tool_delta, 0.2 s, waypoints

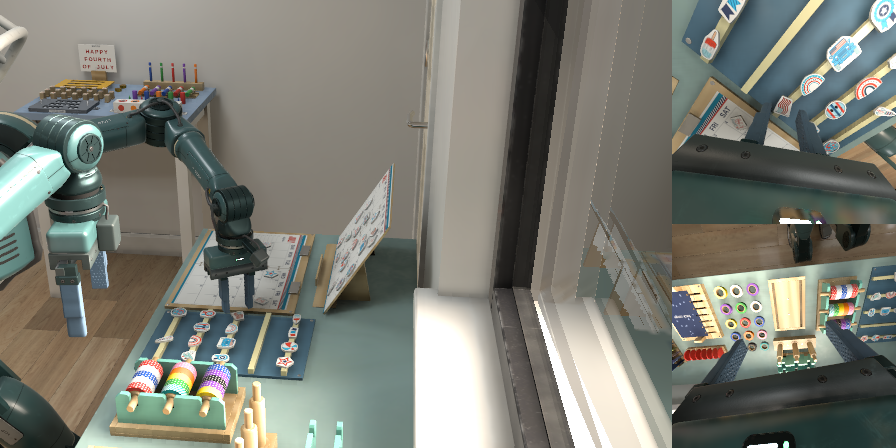R -303 499 870, 0 100 0, -5 0 100, 110. L -179 765 1334, 0 100 0, -90 0 -43, 36. Base. Camera 795, 1 41 91, 100 -2 0

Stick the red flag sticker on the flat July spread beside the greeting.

L499499509 B500500500
